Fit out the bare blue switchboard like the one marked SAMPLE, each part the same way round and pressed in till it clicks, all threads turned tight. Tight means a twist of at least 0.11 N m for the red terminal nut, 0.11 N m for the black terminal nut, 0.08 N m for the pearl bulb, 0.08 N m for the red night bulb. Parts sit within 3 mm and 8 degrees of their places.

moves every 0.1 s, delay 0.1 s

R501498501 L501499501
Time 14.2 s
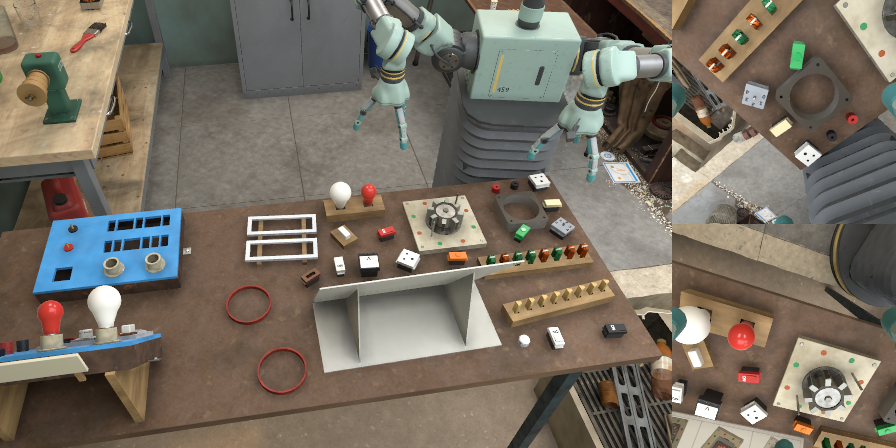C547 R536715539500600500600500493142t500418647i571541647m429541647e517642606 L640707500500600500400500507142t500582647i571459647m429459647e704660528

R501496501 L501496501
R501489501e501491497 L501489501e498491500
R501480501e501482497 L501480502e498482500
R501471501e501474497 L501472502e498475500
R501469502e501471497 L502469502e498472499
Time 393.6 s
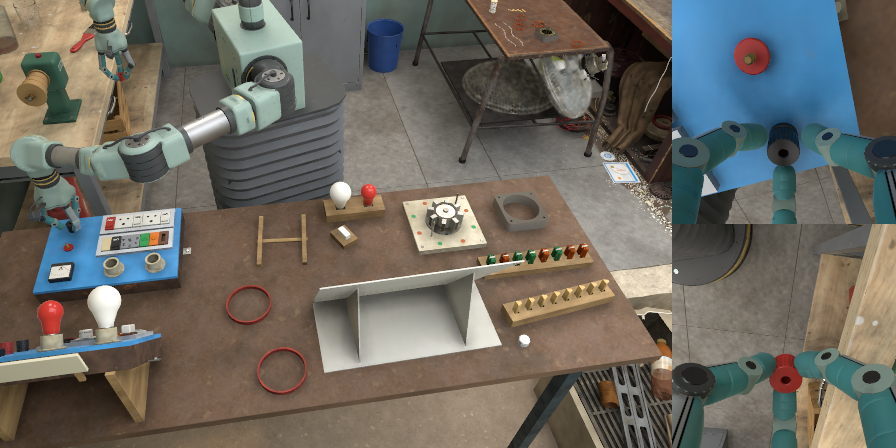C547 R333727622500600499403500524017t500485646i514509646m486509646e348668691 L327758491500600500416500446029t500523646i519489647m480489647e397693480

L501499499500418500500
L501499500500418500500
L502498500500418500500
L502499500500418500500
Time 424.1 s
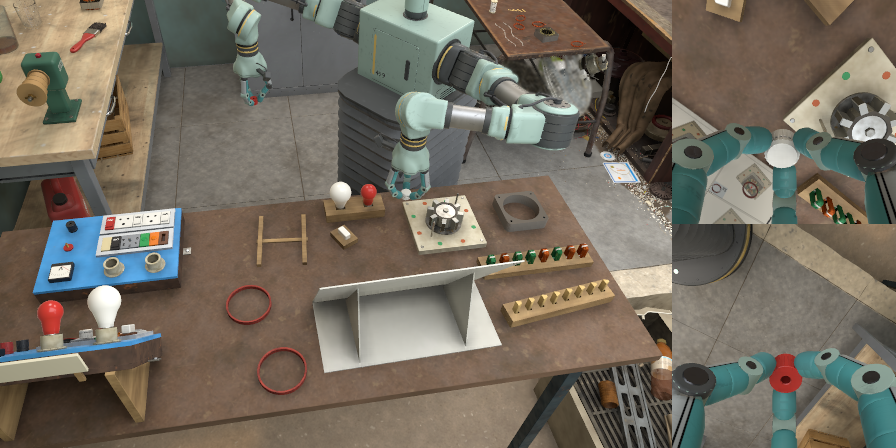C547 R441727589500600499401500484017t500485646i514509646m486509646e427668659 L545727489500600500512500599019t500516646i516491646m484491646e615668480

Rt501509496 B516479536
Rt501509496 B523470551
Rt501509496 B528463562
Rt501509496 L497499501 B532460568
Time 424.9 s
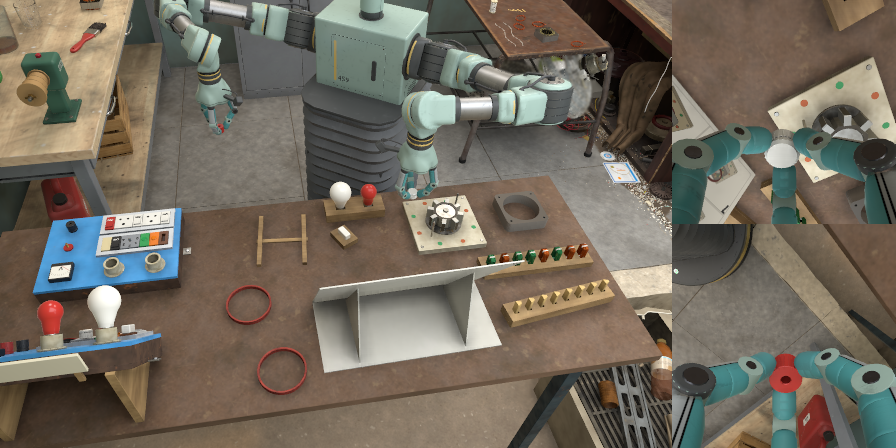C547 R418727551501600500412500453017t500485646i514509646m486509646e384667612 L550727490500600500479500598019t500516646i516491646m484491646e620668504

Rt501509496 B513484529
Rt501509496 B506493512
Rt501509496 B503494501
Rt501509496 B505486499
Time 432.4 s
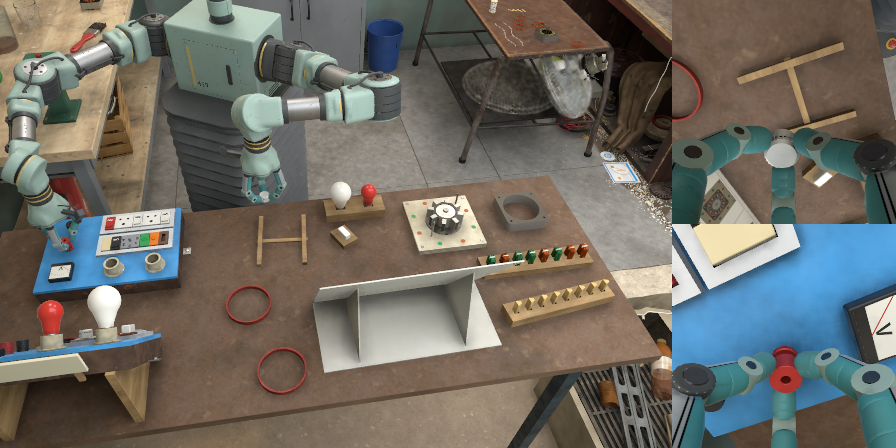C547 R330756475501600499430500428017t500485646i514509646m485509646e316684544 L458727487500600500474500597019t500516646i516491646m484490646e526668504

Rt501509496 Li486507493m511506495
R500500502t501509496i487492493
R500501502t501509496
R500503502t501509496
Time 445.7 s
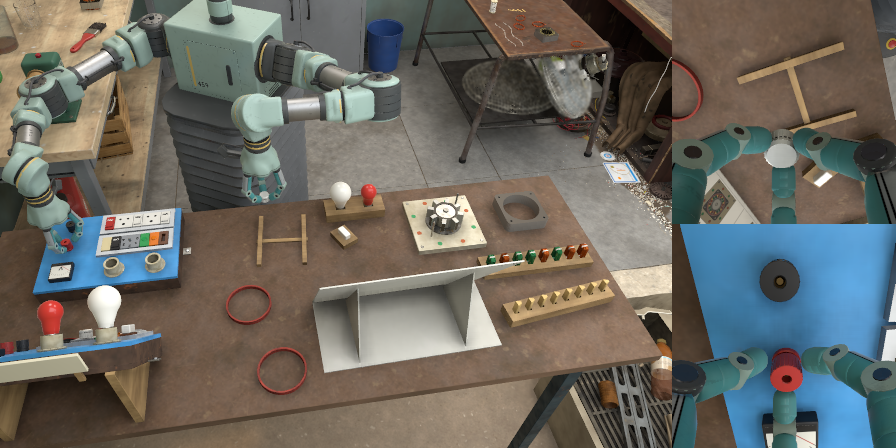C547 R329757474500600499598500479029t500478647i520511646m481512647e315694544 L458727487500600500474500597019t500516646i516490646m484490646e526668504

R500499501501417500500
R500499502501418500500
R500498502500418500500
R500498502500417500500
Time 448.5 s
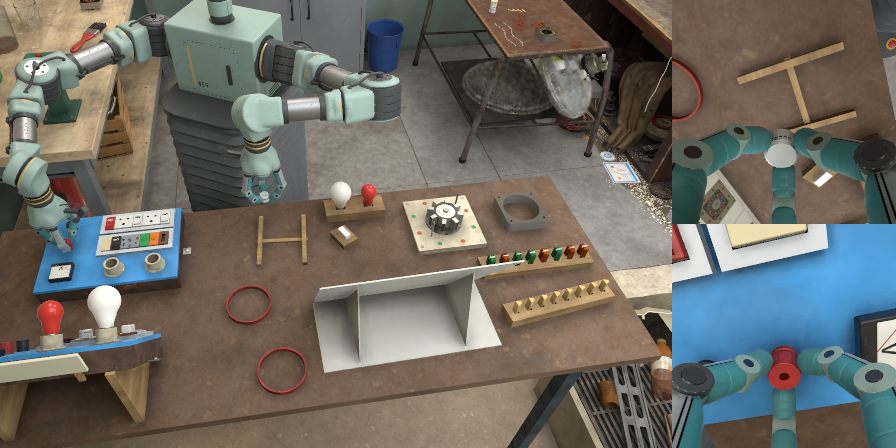C547 R329757474500600500445500416020t500482648i517510647m485509647e317683543 L458727487500600500474500597019t500516646i516490646m484491646e526668504

R499499502500506500500t500500499i499499499
R500499501500524500500t500507497i493496496m506496496
R500499501500545500500t500513495i487493493m512493493e502508498
R501499501500564500500t500514494i485492491m513492491
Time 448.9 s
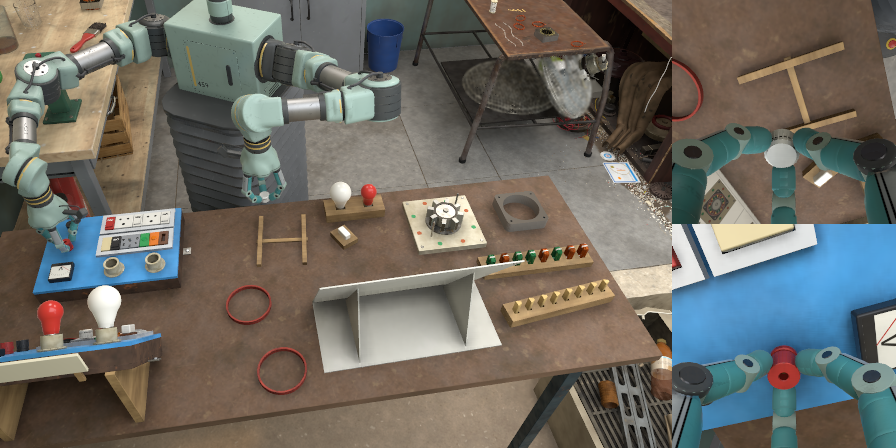C547 R329758474500600500430500429017t500483647i515509647m487508647e317683543 L458727487500600500474500597019t500516646i516490646m484491646e526668504

R501498501500575500500t500511496i488493494m510492494
R500498501500580500500t500512495i487492493m512491493
R500498501500582500500t500513494i486491492m513490491
R500498501500582500500t500514493i485490491m515489490
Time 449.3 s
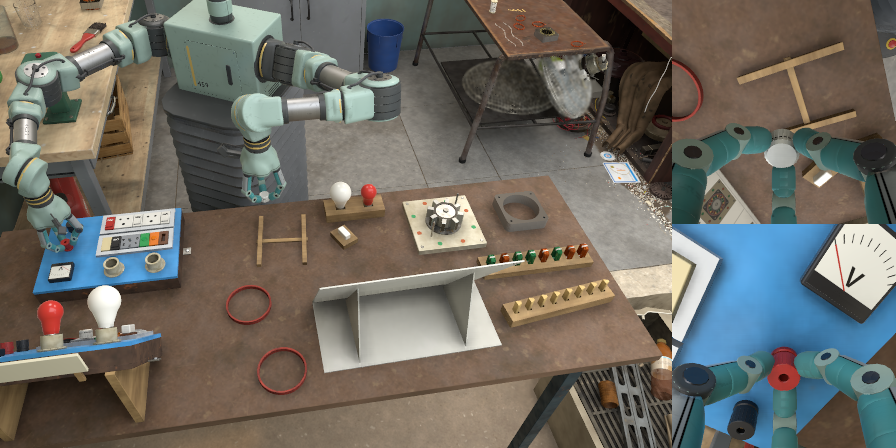C547 R329758475500600500400500502016t500484647i514509646m487508646e317685543 L458727487500600500474500597019t500516646i516490646m484491646e526668504

R500498501500583500500
R500498501499583501500
R500498501500583501500
R499498501500583501500
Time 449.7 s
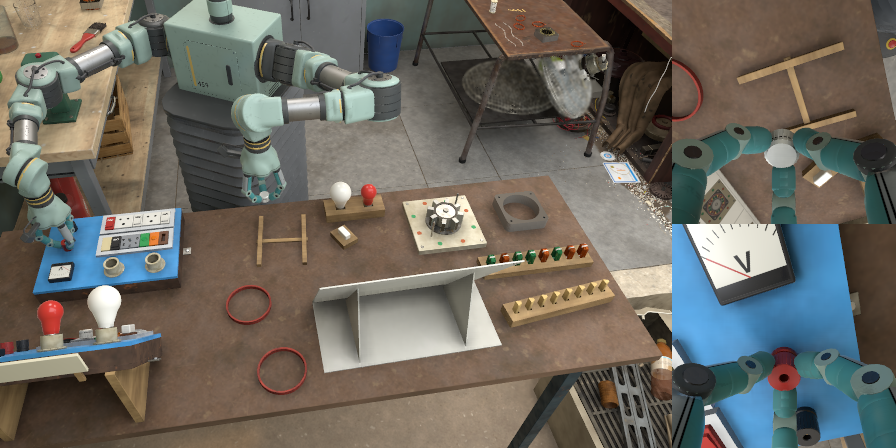C547 R329758475500600500437500578016t500484647i514509646m487508646e316687543 L458727487500600500474500597019t500516646i516490646m484491646e526668504

R499498501500583500500
R499498501500583500500e501511498
R499498501499582500500
R499498501500582500500
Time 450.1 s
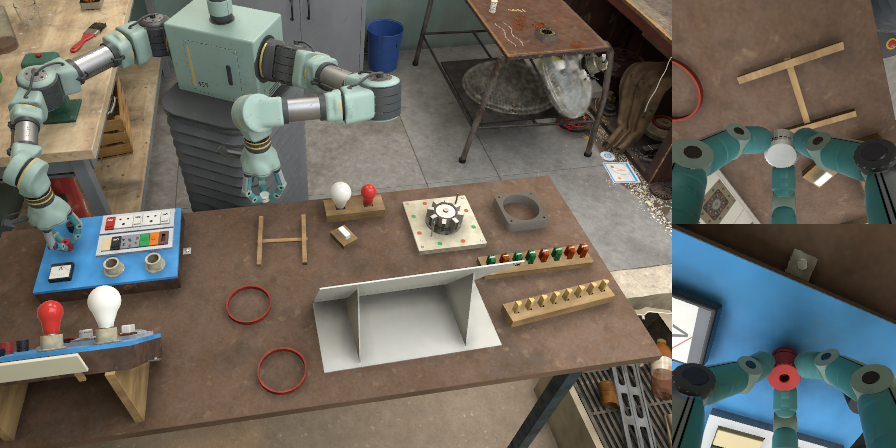C547 R329758474500600500520500598016t500484647i514509646m487509646e316689543 L458727487500600500474500597019t500516646i516490646m484491646e526668504

R499498501500583500500
R499498501500583500500i485489491m515487490
R499498502500583500500
R499498502500583500500
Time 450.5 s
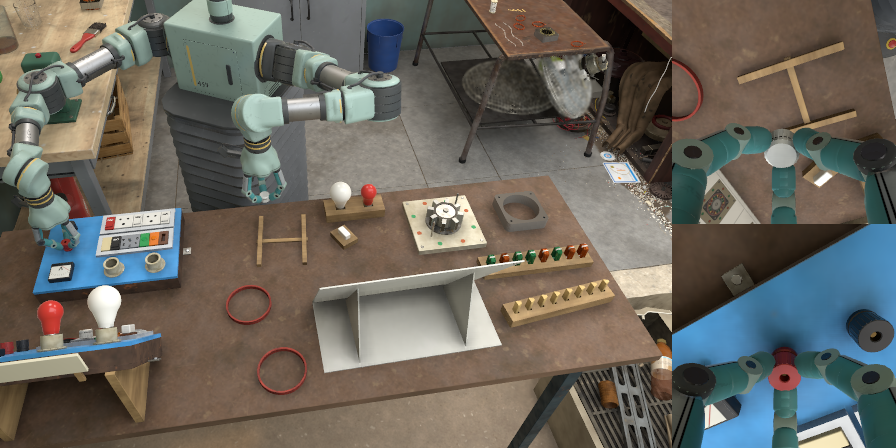C547 R329758474500600500588500547016t500484647i514509646m487508646e315692544 L458727487500600500474500597019t500516646i516490646m484491646e526668504

R499498502500583500500
R499499502500583500500
R499498502500583500500
R500498502500582500500
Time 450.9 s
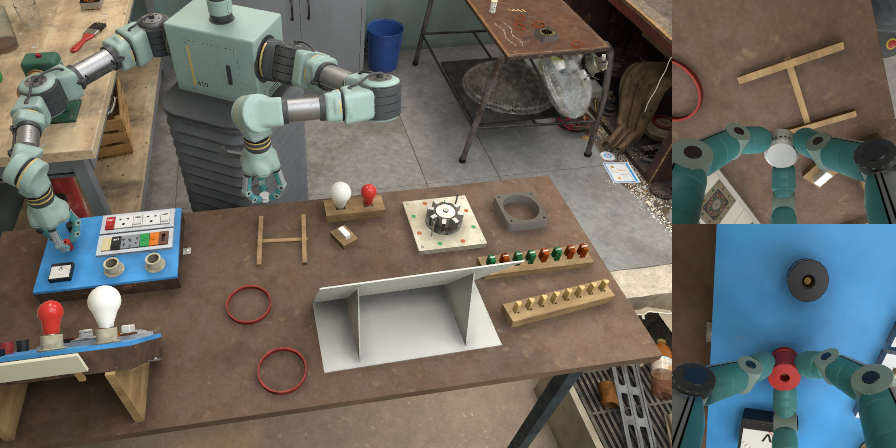C547 R329758474500600500593500462016t500484647i514509646m487508646e315695544 L458727487500600500474500597019t500516646i516490646m484491646e526668504

R500498502500582500500
R500499502500583500500e505515498
R500498502500579500500
R500499502500559500500
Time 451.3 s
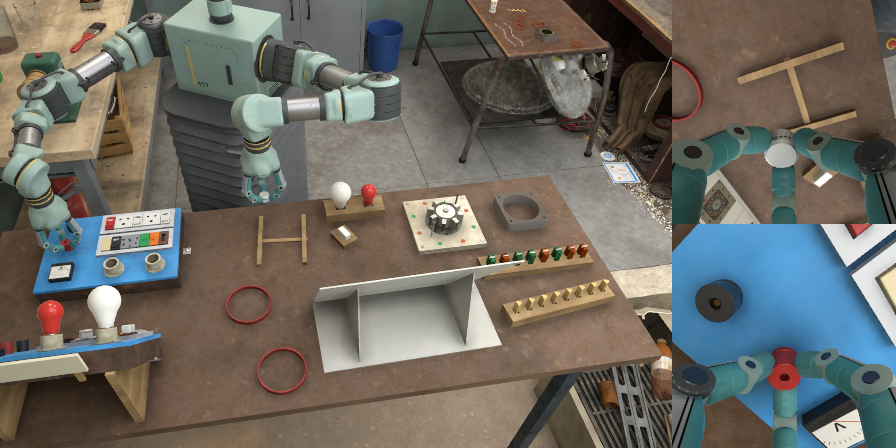C547 R329758474500600500531500405016t500484647i514509646m487508646e316698544 L458727487500600500474500597019t500516646i516490646m484491646e526668504

Rm514487490
Rt500512495i488491493m511488492
Rt500510496i490492495m509490494
hold
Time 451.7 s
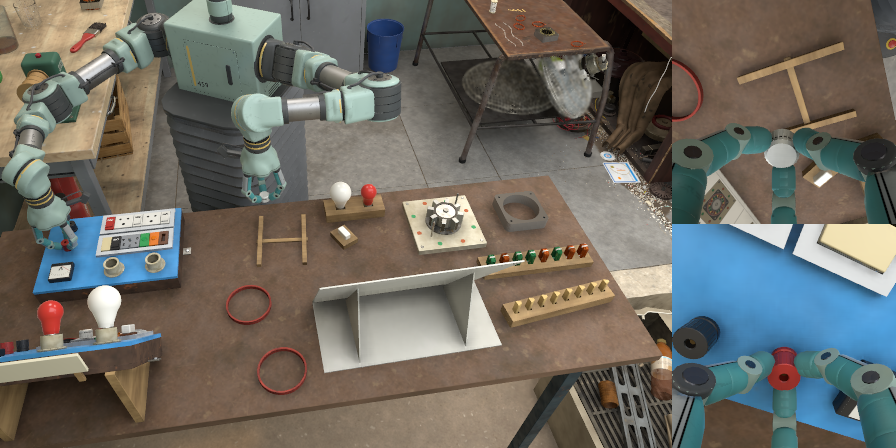C547 R329758474500600500502500400016t500483647i515509646m487508646e316700544 L458727487500600500474500597019t500516646i516490646m484491646e526668504

Rt500511495
Rt500508496i493494496m507492495
R500498502t500503499i497498499m502497499
R500498502499499499500t500499500i501500500m499500500
R500498502499498499500t500498500i502501500m498501500
R500498502499494499500t500497500i503501500m498501500
R500498502500475500500t500496500i504502500m497502500
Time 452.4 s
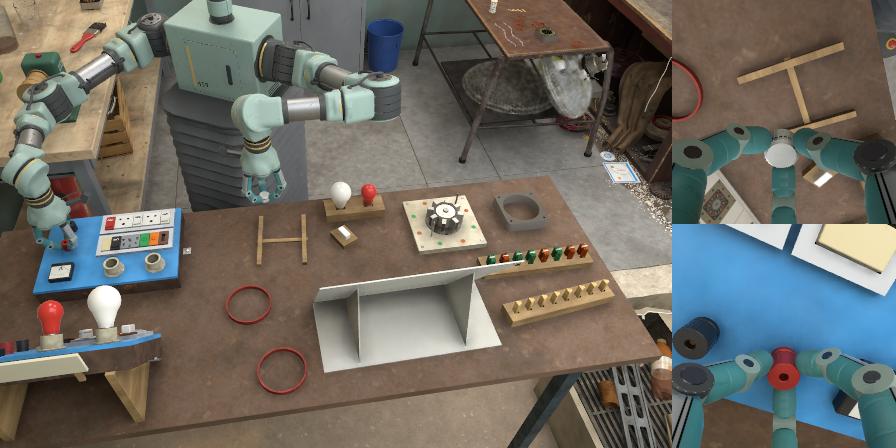C547 R329758474500600500502500400021t500481647i516510647m485509647e316700544 L458727487500600500474500597019t500516646i516490646m484491646e526668504

R500498502500453500500t500496500m496502500
R501499502500435500500
R501499502499425500500
R500499501499420500500
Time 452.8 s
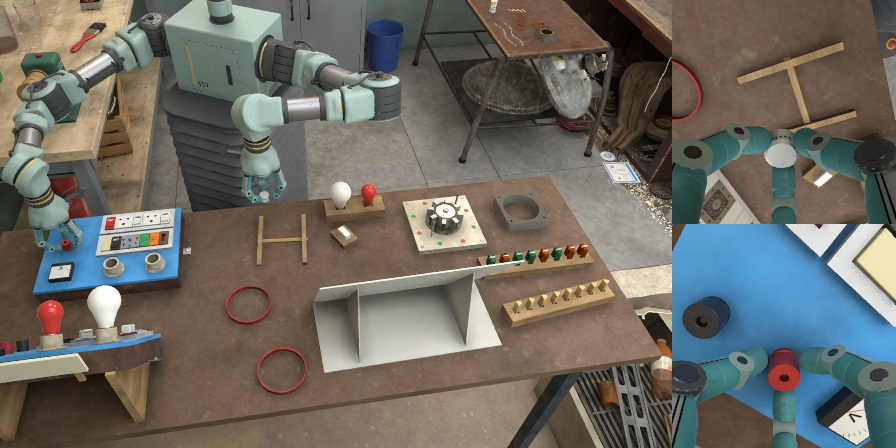C547 R329758474500600500548500412029t500477647i520511647m481511647e315697544 L458727487500600500474500597019t500516646i516490646m484491646e526668504

R500499502499418500500
R499498502500418501500
R500498502499418501500
R500498501500417500500
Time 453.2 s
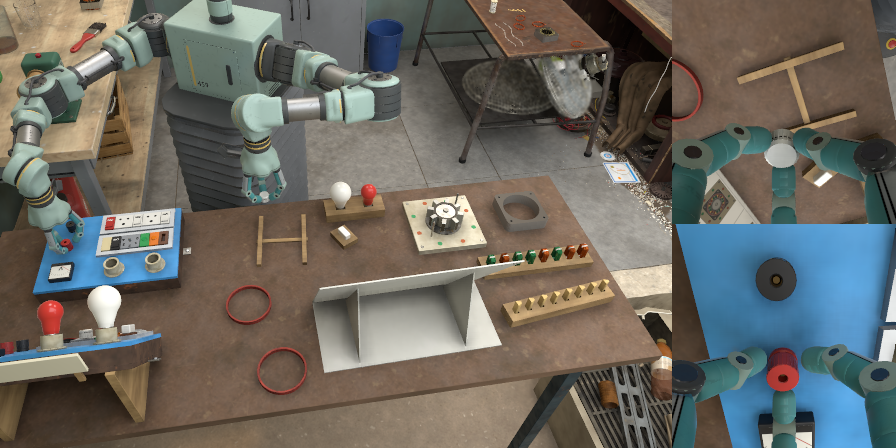C547 R329758475500600500598500479030t500477647i520511647m481511647e315694544 L458727487500600500474500597019t500516646i516490646m484491646e526668504

R500498501500417500500
R500499501500417500500
R500499502499417500500
R500499502499417500500
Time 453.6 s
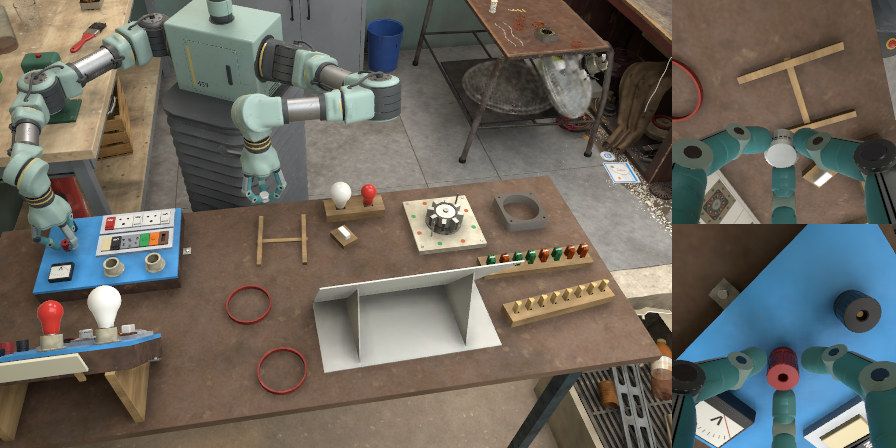C547 R329758474500600500578500562030t500477647i520511647m481511647e315690544 L458727487500600500474500597019t500516646i516490646m484491646e526668504

R500499502499417500500
R499498502499418500500
R500498501500418500500
R500498502500417501500
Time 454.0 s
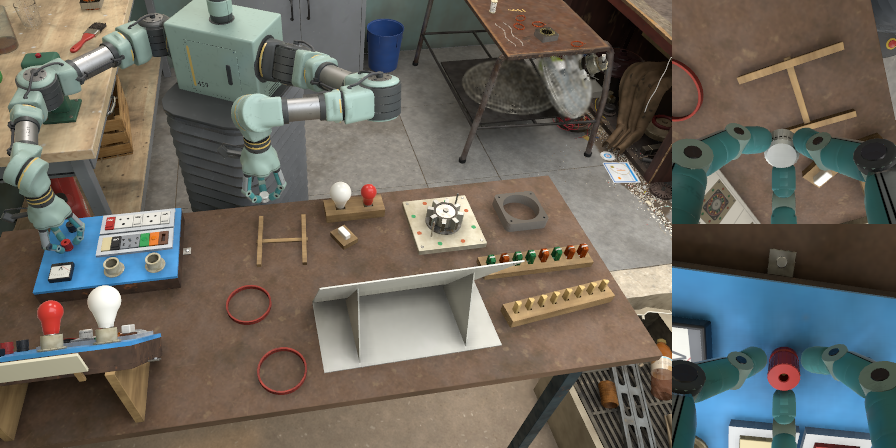C547 R329758474501600500502500600030t500477647i520511647m481511647e315688544 L458727487500600500474500597019t500516646i516490646m484491646e526668504

R500498501500417500500
R499498502499417500500
R499499502499417500500
R499499502499417500500
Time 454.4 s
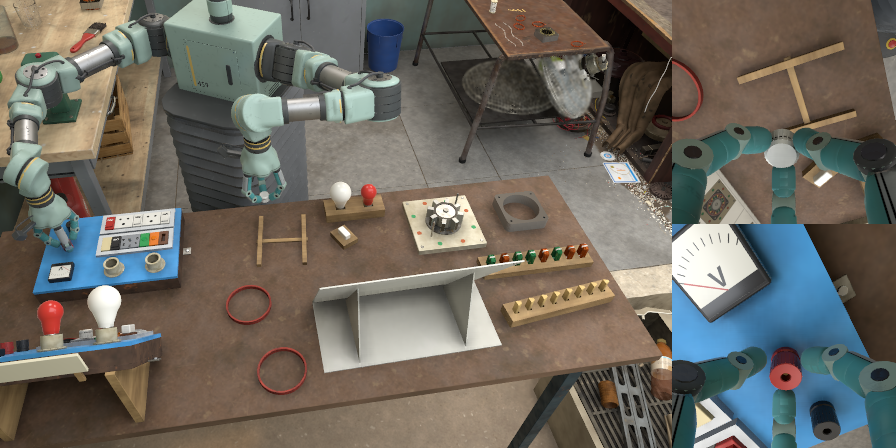C547 R330757474500600500424500565030t500477647i520511647m481511647e316686543 L458727487500600500474500597019t500516646i516490646m484491646e526668504

R499499502499417500500
R500499501500418500500
R500499501500418501500
R500499501500418501500
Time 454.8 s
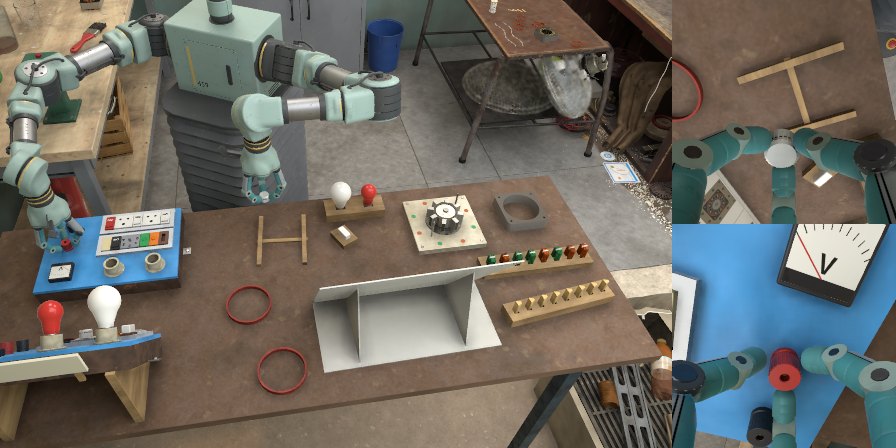C547 R329758474500600500401500483030t500477647i520511647m481511647e317684543 L458727487500600500474500597019t500516646i516490646m484491646e526668504

R500498502500421500500
R500498502500441500500 Lt501492496m513507493
R500498502
hold
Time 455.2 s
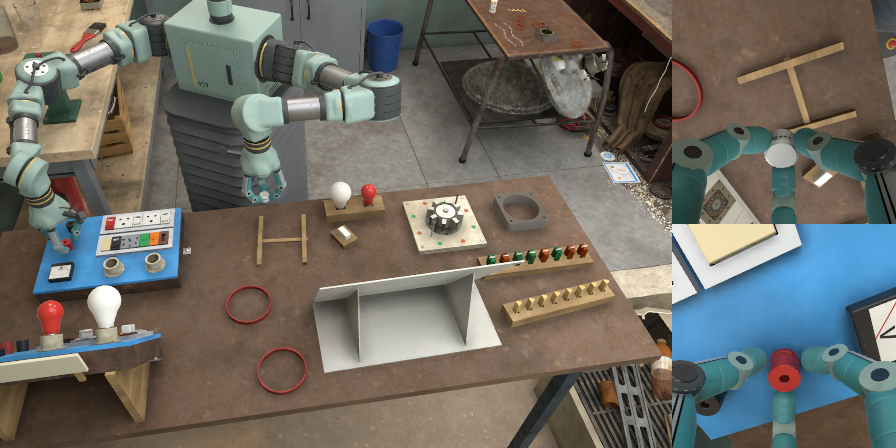C547 R329758474500600500440500420030t500477647i520511647m481511647e317683543 L458727487500600500474500597019t500516646i516490646m484491646e526668504

hold
R500499502500498500500
hold
hold
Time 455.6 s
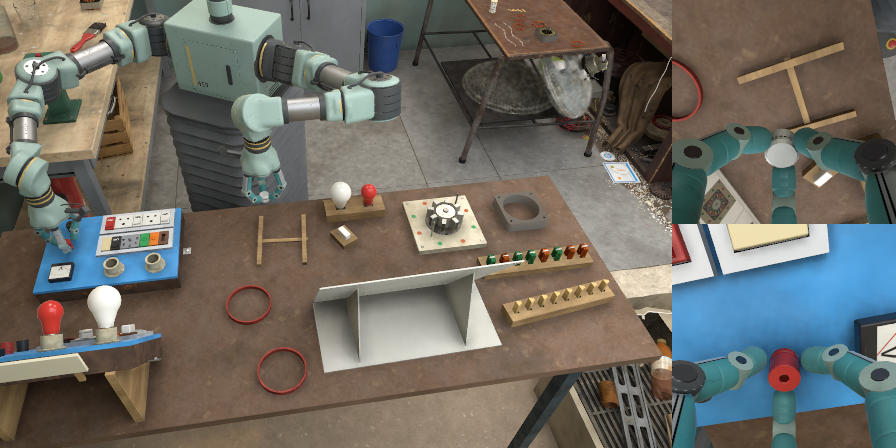C547 R329758474500600500447500415030t500477647i520511647m481511647e317683543 L458727487500600500474500597019t500516646i516491646m484491646e526668504

hold
R500499501500501500500t500506500i495497500m504497500
Rm505497500
R500499501500502500500t500506500i495497500
R500499502500502500500t500506499i494497499m505497499
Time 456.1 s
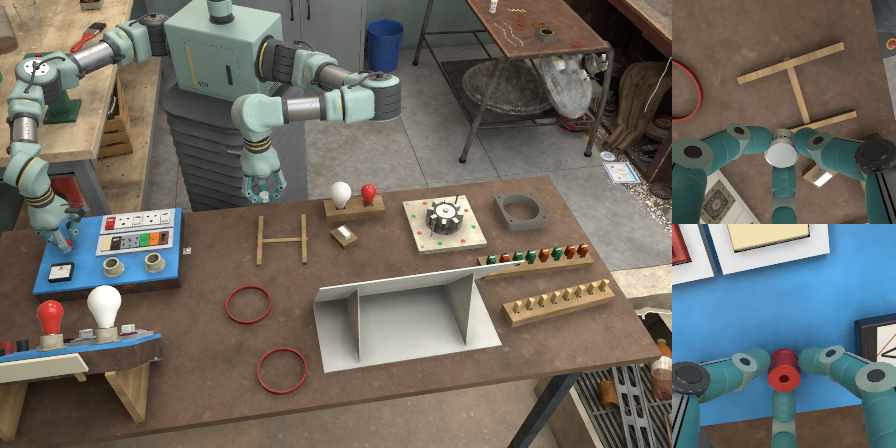C547 R329758474500600500447500415021t500482647i516509647m484509647e317683543 L458727487500600500474500597019t500516646i516491646m484491646e526668504

R500499502500503500500t500502499i494497499m501499499
R499499502500506500500t500505498i495497497m506497497
R499499502500522500500t500509496i489494494m512493494
R499499502500542500500t500510495i488493493m514492493e501507499
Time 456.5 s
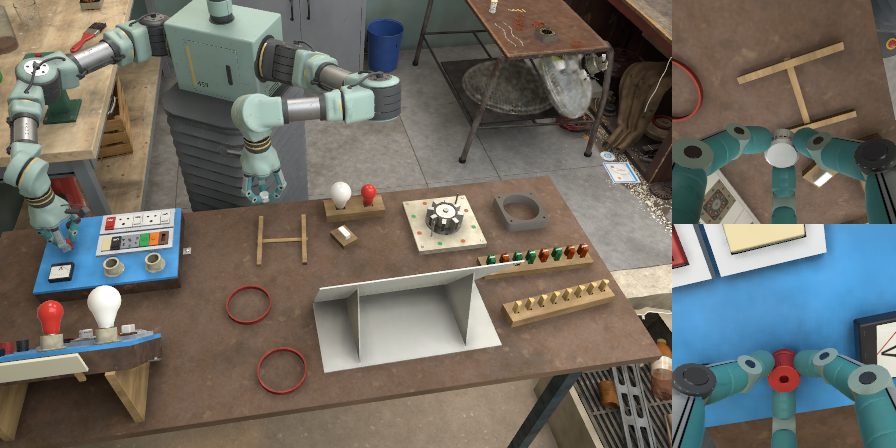C547 R330758474500600500443500418018t500484647i515508647m485509647e317683543 L458727487500600500474500597019t500516646i516491646m484491646e526668504

R499499501499559500500
R499499501499570500500i487494493m512492493
R499499501500574500500i487495494
R499498502500576500500t500511495i485495493m513491493
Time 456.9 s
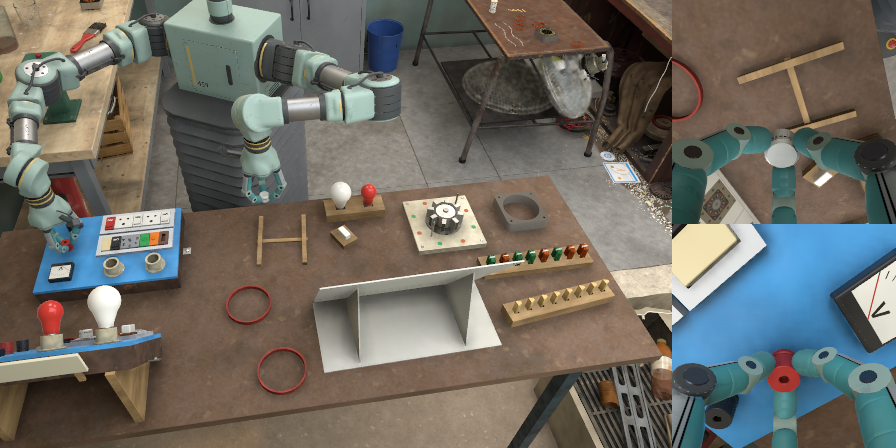C547 R329758474500600500407500464017t500484647i515507647m486509646e317685543 L458727487500600500474500597019t500516646i516491646m484491646e526668504

R499498502500577500500t500512494i484494491m514490491
R499498502500577500500t500513493i482493490m516489490
R499498502500577500500
R500498502500577500500t500513494
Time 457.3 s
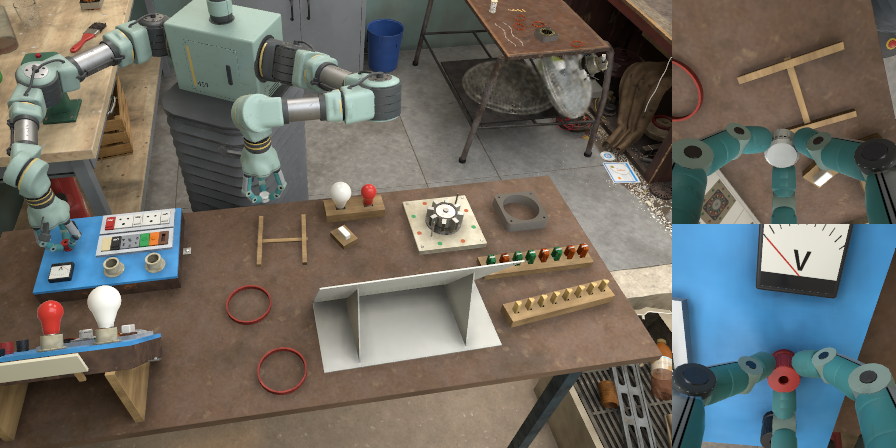C547 R329758474500600500410500543016t500485646i514507646m486509646e316686543 L458727487500600500474500597019t500516646i516491646m484491646e526668504

R500498502500577500500
R500498502499577500500e500511499
R500498502500577500500
R500498502500577500500
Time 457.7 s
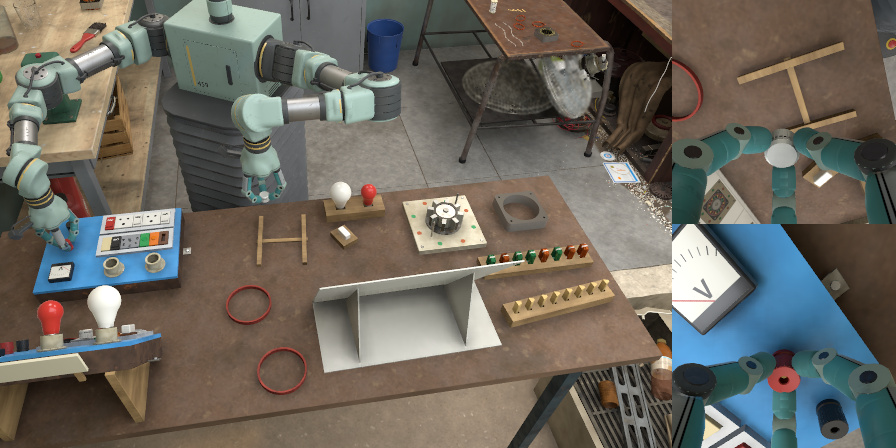C547 R329758474500600500470500595016t500485646i514507646m486509646e316688543 L458727487500600500474500597019t500516646i516491646m484491646e526668504

R500499502500577500500
R500499502500577500500
R501498502500577500500 Lt501491497i486508493m512507494
R501498501500577500500 Lt501491497
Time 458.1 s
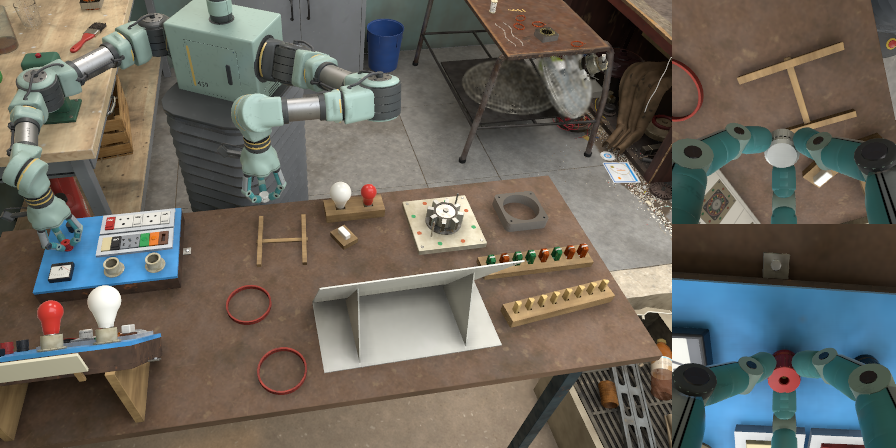C547 R329758474500600500549500587016t500485646i514507646m486509646e315690544 L458727487500600500474500597019t500516646i516491646m484491646e526668504

R501499501500577500500 Lt501491496
R501499501500577500500
R501498501500577500500i482494491m515488491
R500498501500577500500
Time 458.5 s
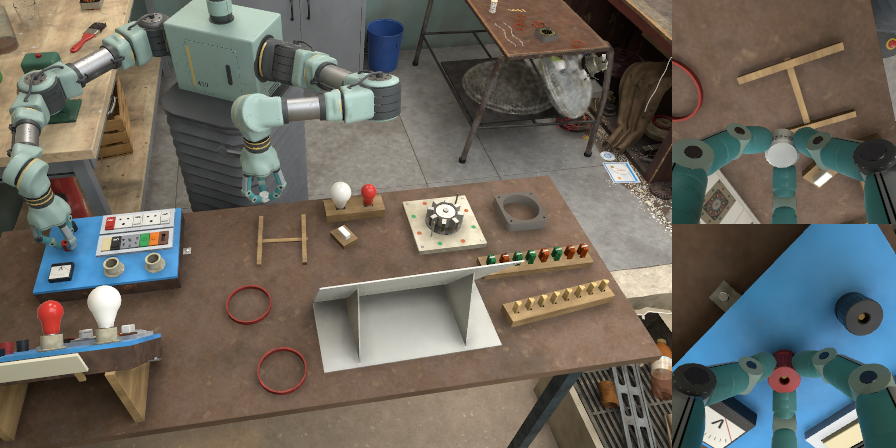C547 R329758475500600500597500524016t500485646i514507646m486509646e315693544 L458727487500600500474500597019t500516646i516491646m484491646e526668504

R500499501500577500500
R500499501499577500500
R500499500499577500500
R500499500500577500500
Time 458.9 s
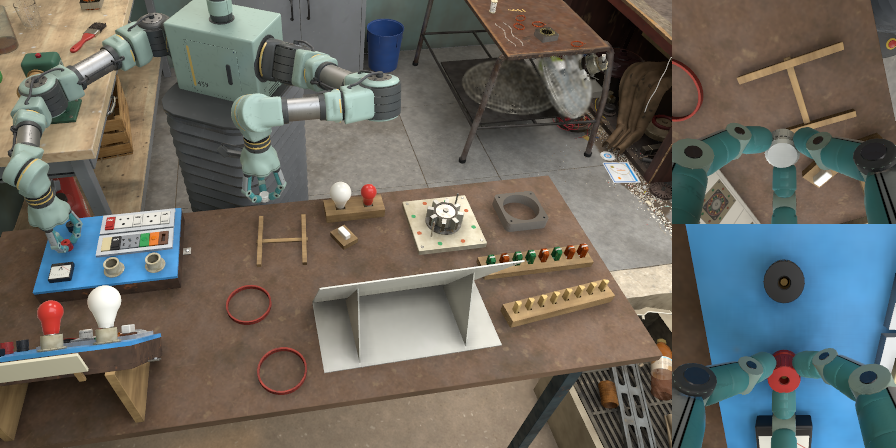C547 R329758475500600500584500445016t500485646i514508646m485508646e315696544 L458727487500600500474500597019t500516646i516491646m484491646e526668504

R499499500500577500500e505513498
R499499500500573500500
R499499501500554500500
R499499501500532500500
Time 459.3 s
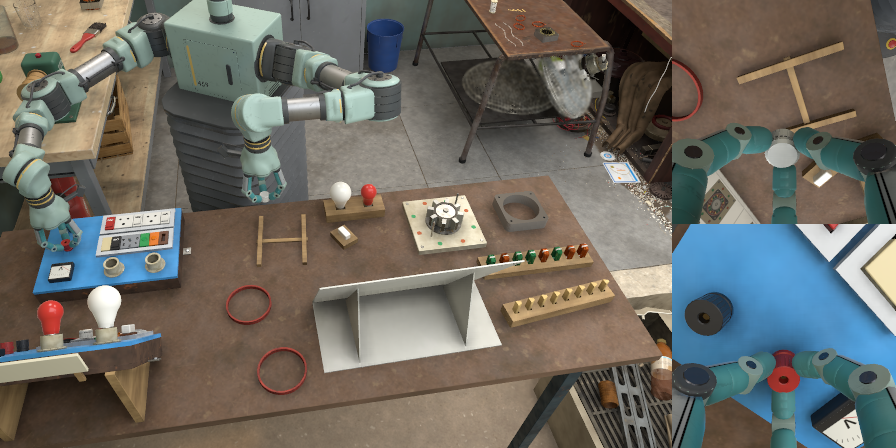C547 R330758474500600500520500402016t500484647i514508646m485508646e316699544 L458727487500600500474500597019t500516646i516491646m484491646e526668504

hold
hold
hold
hold
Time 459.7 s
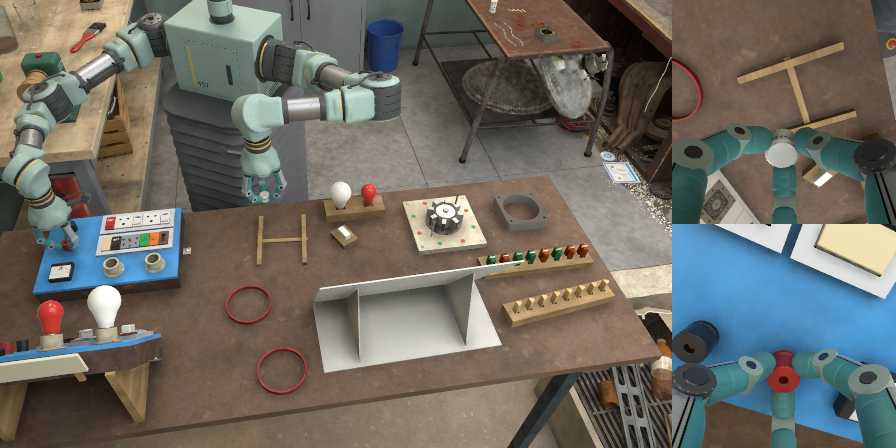C547 R330758474500600500500500400016t500484647i513508646m485508646e316699544 L458727487500600500474500597019t500516646i516491646m484491646e526668504

R499498501499499500500t500510495i486496493m513492493
R499498501499498501500t500503499i495498498m504497498
Rt500499500i501500500m499500500
R499498501499494501500t500498500i502501500m498501500
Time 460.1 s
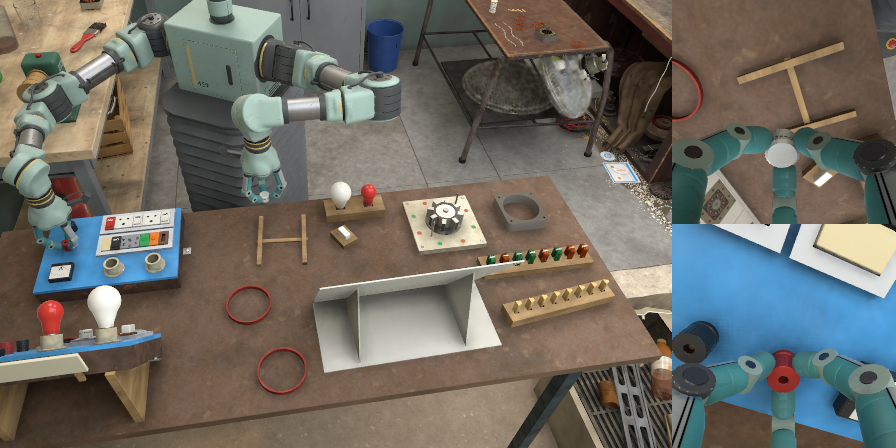C547 R330758474500600500501500400018t500483647i514508647m484508647e316699544 L458727487500600500474500597019t500516646i516491646m484491646e526668504

R498498501500477500500t500497500i503502500m497502500
R498498501500457500500t500497500i503502500m497502500
R498498501500440500500t500496500i504503500
R499499501500431500500i503502500
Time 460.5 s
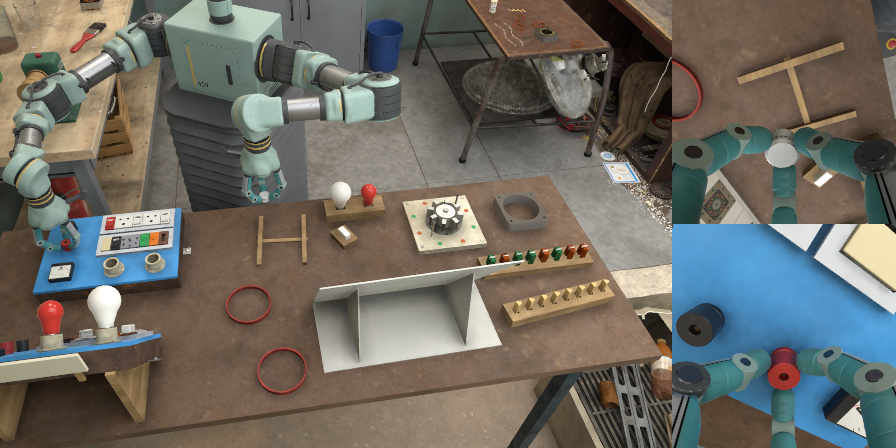C547 R329758474500600500535500406026t500479647i518510647m481510647e315698544 L458727487500600500474500597019t500516646i516491646m484491646e526668504

R500499502500427500500m499501500
R500499502500425500500m500501500
R500498502500424500500
R499499501500424501500 Lt501491495m512505494
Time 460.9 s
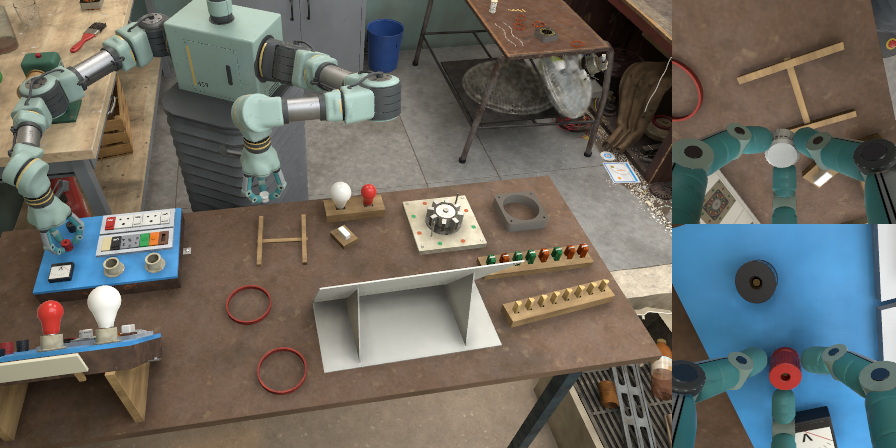C547 R329758474500600500591500459029t500477647i520511647m481511647e315694544 L458727487500600500474500597019t500516646i516491646m484491646e526668504

R499499501500424501500 Lt501490495
R500498501500424501500 Lt501491496
R500498502500424500500
R500498502500424500500
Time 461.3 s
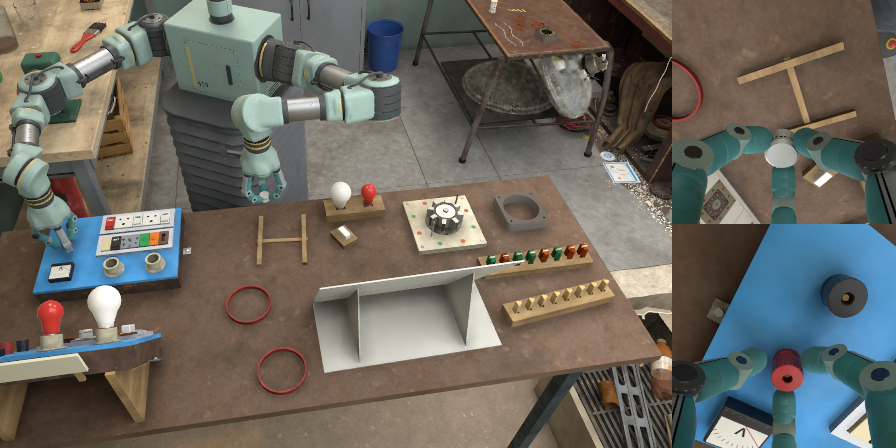C547 R329758474500600500593501537029t500477647i520511647m481511647e315691544 L458727487500600500474500597019t500516646i516491646m484491646e526668504

R500499502500424500500
R500499502500425500500 Lt501491496m511506494
R500499502500424500500
R500498502500424500500
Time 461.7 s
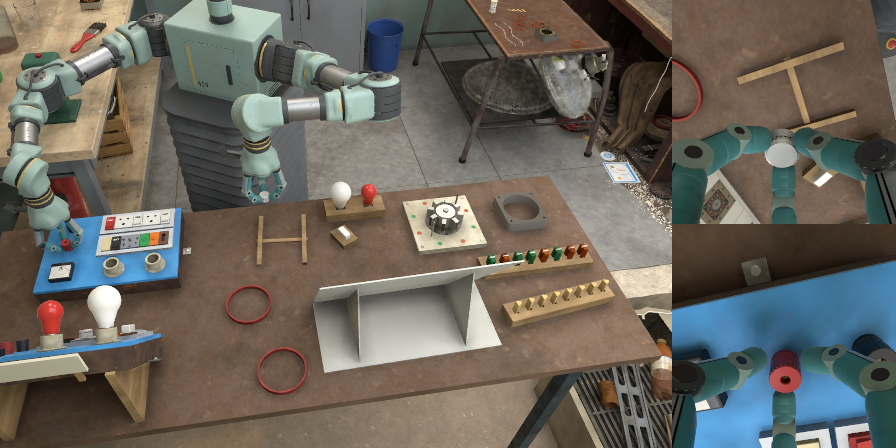C547 R329758474500600500538500593029t500477647i520511647m481511647e316689544 L458727487500600500474500597019t500516646i516491646m484491646e526668504

R500498501500424501500
R500499501500424501500 Lt501491496
R500499501500425500500 Lt501491496
R499499502500425500500 Lt501491496
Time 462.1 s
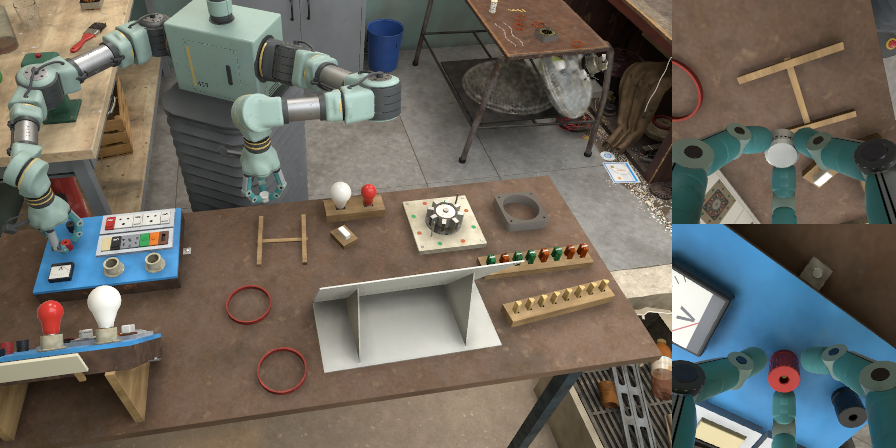C547 R329758474499600500459500591029t500477647i520511647m481511647e316687543 L458727487500600500474500597019t500516646i516491646m484491646e526668504

R499499502500425500500 Lt501491496
R499499502500428500500 Lt501491496
R500499502500446500500 Lt501491496
R500498502500468500500 Lt501490496
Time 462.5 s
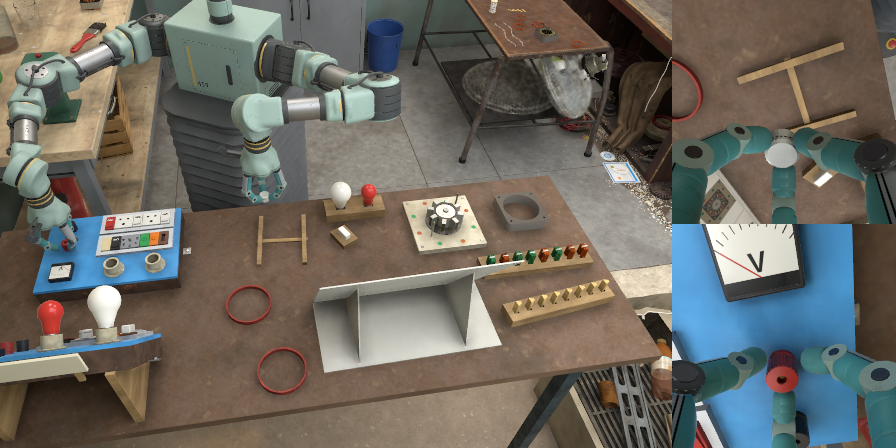C547 R329758474500600500408500539029t500477647i520511647m481511647e316685543 L458727487500600500474500597019t500516646i516491646m484491646e526668504

Lt501490496
Lt501491496
Lt501491496
Lt501491496
